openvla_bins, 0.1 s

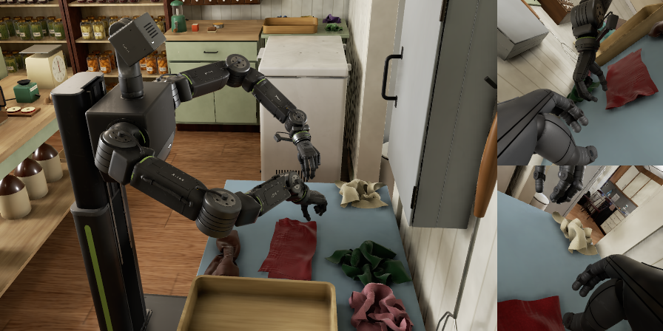R 205 156 1524, 15 83 53, 82 -41 41, 29, tips 12 19 104, 20 61 106, 5 61 105, -9 34 55, -18 32 50. L 200 33 1645, 11 98 18, -26 -15 95, 27, tips 12 -20 104, 20 -59 105, 5 -59 105, -8 -34 56, -18 -33 50. Base. Camera 1675, -3 -88 -47

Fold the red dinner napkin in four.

129 129 132 124 122 130 88 128 128 128 128 128 128 128 128 128 128 128 128 128 128 128 128 128 128 128 128 128 84 128 128 128 128 128 128 128 128 128 128 128 128 128 128 128 128 128 128
